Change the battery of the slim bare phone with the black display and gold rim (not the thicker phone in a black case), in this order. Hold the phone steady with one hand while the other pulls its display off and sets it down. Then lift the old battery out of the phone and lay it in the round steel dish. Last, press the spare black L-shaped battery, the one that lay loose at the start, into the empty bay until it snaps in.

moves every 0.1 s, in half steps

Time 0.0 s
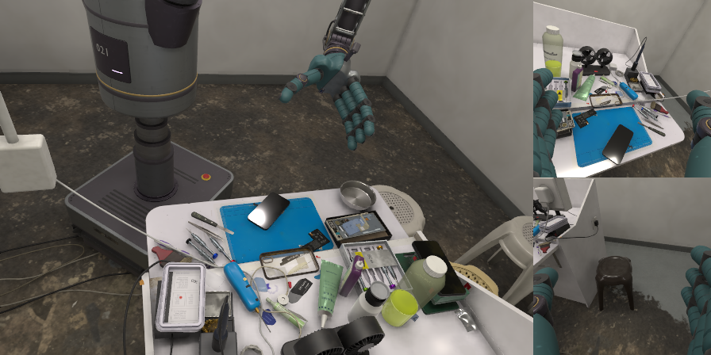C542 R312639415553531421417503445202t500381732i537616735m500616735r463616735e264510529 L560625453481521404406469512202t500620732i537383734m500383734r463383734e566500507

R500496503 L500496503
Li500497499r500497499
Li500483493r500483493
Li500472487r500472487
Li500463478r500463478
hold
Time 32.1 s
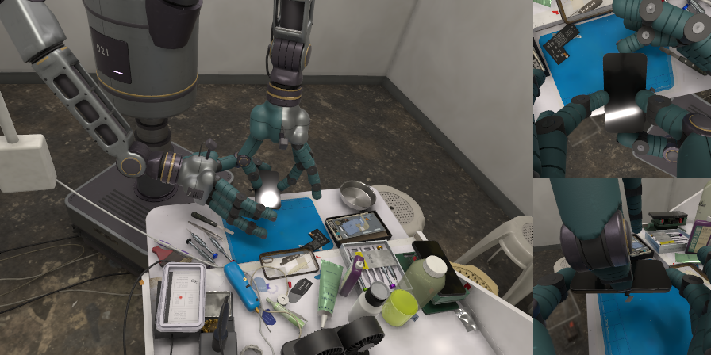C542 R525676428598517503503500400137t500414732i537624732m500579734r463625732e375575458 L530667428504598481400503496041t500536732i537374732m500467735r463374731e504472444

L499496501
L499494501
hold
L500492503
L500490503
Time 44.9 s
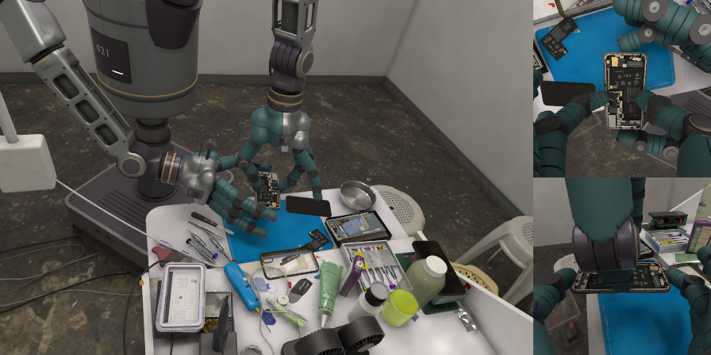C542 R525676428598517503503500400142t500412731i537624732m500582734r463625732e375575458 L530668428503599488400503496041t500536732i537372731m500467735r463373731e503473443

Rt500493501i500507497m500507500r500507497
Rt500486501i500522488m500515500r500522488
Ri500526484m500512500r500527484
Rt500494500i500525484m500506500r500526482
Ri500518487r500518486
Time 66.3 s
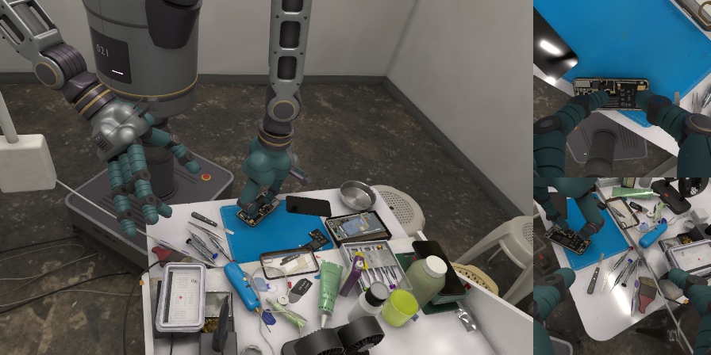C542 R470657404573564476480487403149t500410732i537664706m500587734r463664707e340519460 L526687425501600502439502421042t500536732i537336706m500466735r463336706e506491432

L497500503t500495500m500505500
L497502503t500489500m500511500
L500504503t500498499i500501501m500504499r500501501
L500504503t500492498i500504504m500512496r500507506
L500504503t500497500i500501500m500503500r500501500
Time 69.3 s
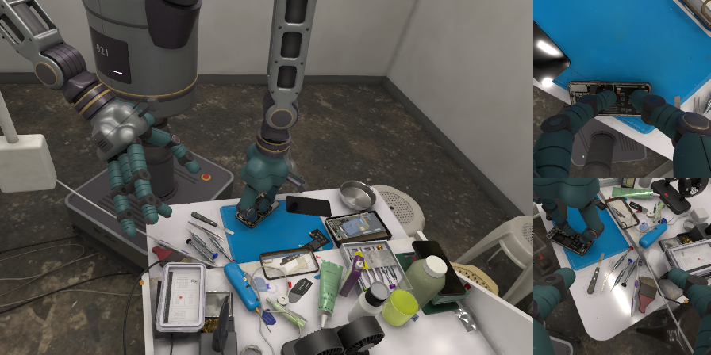C542 R470657404573564476480487403149t500410732i537664706m500587734r463664707e340519460 L525692424500600501439501421019t500527733i537336707m500479735r463336706e511495432

Lt500493500m500505500
L498502504t500493500m500505500
Lt500493499m500505500
Lt500493500m500506500
Lt500499500m500505500
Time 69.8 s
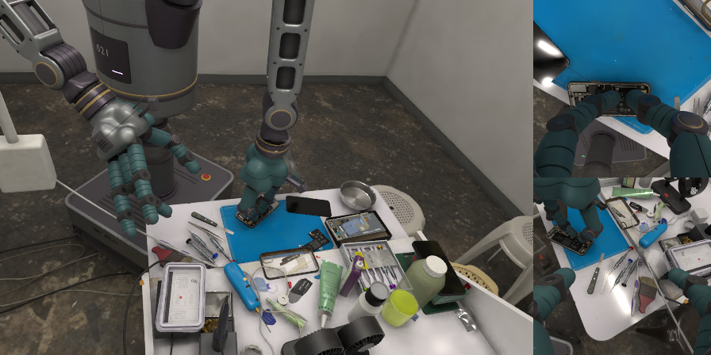C542 R470657404573564476480487403149t500410732i537664706m500587734r463664707e340519460 L525692423501600501439501421006t500520733i537336707m500486735r463336706e509495431

Lt500499499m500506500
Lt500496498m500503499r500501501
Lt500492497i500506505m500505497r500506505
Lt500491497i500510508m500506496r500508507
L501496504t500495498i500506505m500501498r500504504
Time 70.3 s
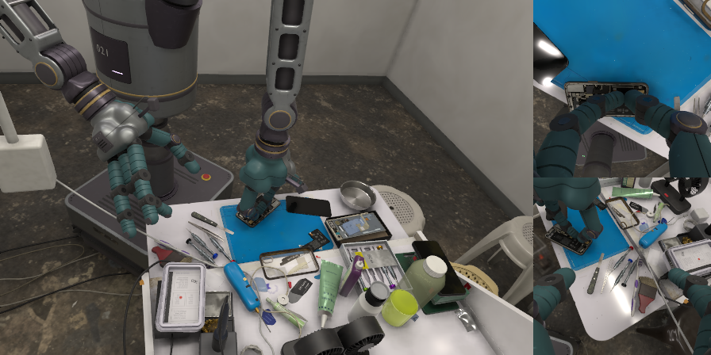C542 R470657404573564476480487403149t500410732i537664706m500587734r463664707e340519460 L525693423501600502439502421000t500517731i537343713m500492732r463342711e509495431

L503494506t500503500i500498498m500492501r500498498
L500494506t500507500i500492494m500488502r500494495
L500494506t500508501i500493494m500489502
L500496503497500500500
L500498503494500503500t500502500r500499499
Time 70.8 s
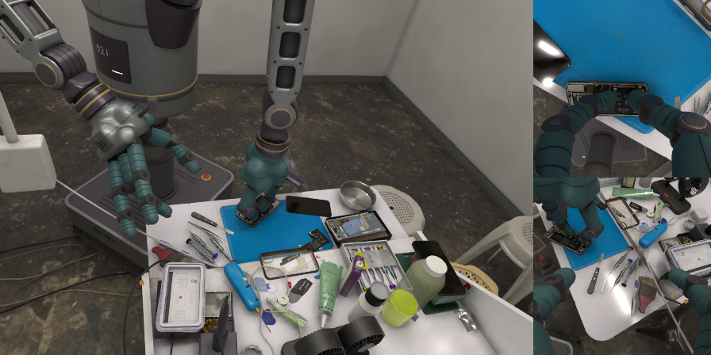C542 R470657404573564476480487403149t500410732i537664706m500587734r463664707e340519460 L525692424501600501439501421017t500524732i537337707m500479735r463336707e510495432

L500500506
L501500504496500504500
L497500503t500501500
L500502503
hold
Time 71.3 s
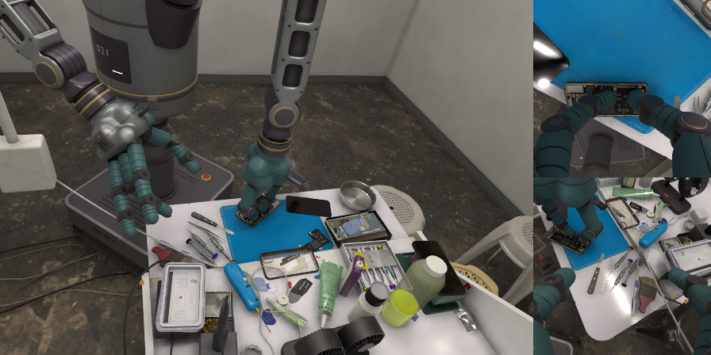C542 R470657404573564476480487403149t500410732i537664706m500587734r463664707e340519460 L525693424499600499439498421017t500524731i537336707m500479734r463336706e518495437

Lt500501501
hold
Lm500499501
Lt500498501m500502501
Lt500496500m500504500
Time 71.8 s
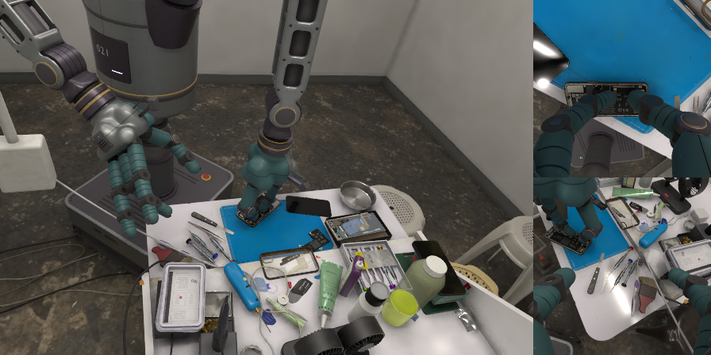C542 R470657404573564476480487403149t500410732i537664706m500587734r463664707e340519460 L525692424499600498439498421016t500524732i537336707m500479735r463336706e518495437

Lt500495500m500505500
Lt500494500m500501500
Lt500495500
Lt500495500
Lt500494500
Lt500498500
Lt500498499i500501501m500506498r500502502
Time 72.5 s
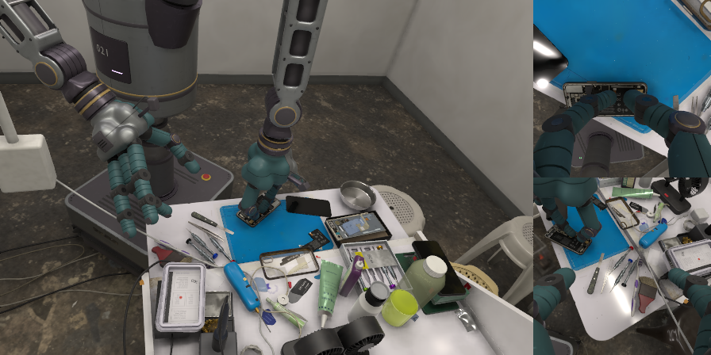C542 R470657404573564476480487403149t500410732i537664706m500587734r463664707e340519460 L525692424498600498439498421010t500517732i537336707m500479736r463336706e518495437

Lt500496497i500508507m500511496r500509508
Lt500494497i500510508m500512495r500510508
Li500510508r500510508
Li500510508r500510508
Li500510507r500510507
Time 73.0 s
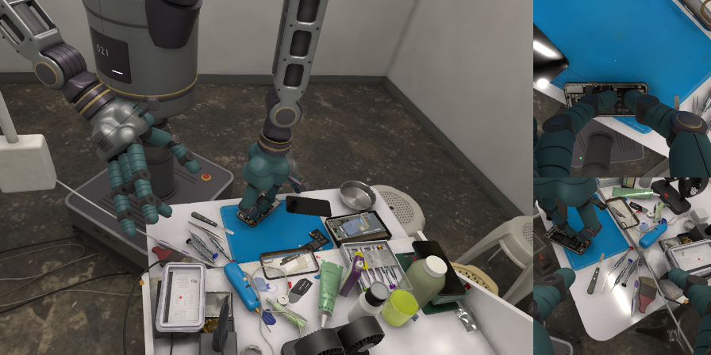C542 R470657404573564476480487403149t500410732i537664706m500587734r463664707e340519460 L525693424499600498439498421010t500518732i537349717m500480735r463349718e519495437

Li500511507r500511507
Li500511507r500511507
L498500504i500511506r500511506
Li500511506r500511506
L498498504i500511506r500509505
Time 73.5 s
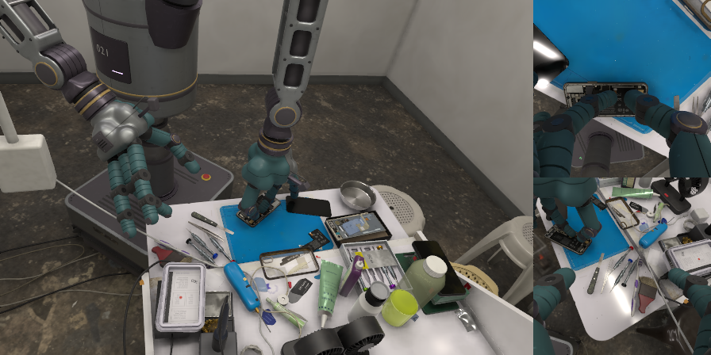C542 R470657404573564476480487403149t500410732i537664706m500587734r463664707e340519460 L525693424499600498439498421010t500518732i537367728m500480735r463367728e519495437

Li500510505r500509504
L498496504
hold
L499494501i500502501r500502501
L499492501
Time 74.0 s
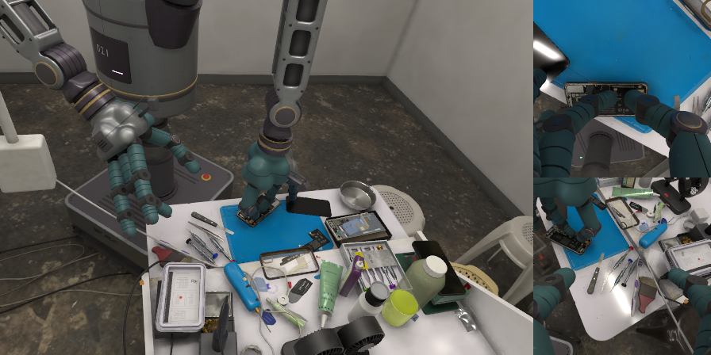C542 R470657404573564476480487403149t500410732i537664706m500587734r463664707e340519460 L525692424499600498439498421010t500518732i537375732m500480735r463375732e518494437

L500490503
L498490504
L498488504
L498484504
L501480504
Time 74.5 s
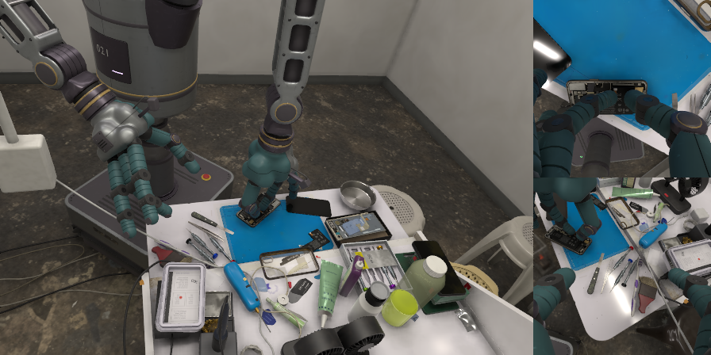C542 R470657404573564476480487403149t500410732i537664706m500587734r463664707e340519460 L525690424499600498439498421010t500518732i537376732m500480735r463376732e516492437

L503474503
L508464503
L514456503
L524450505500498500500
L530448505
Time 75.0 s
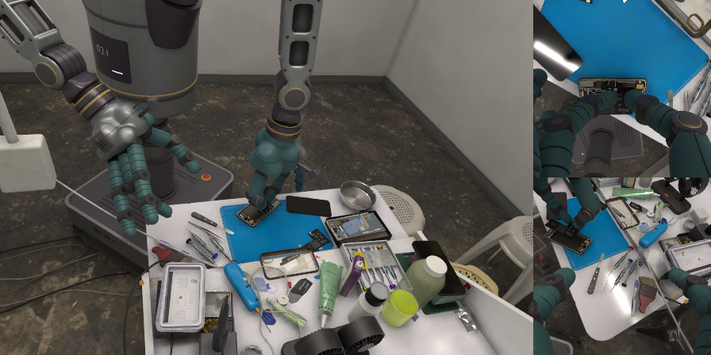C542 R470657404573564476480487403149t500410732i537664706m500587734r463664707e340519460 L529681424499600498440497420010t500518732i537376732m500480735r463376732e510485438

L538454508500494500500
L548462510500490500500
L566474517499482501500
L579484522496474501500e524508508
L588494526496468501500e539518509
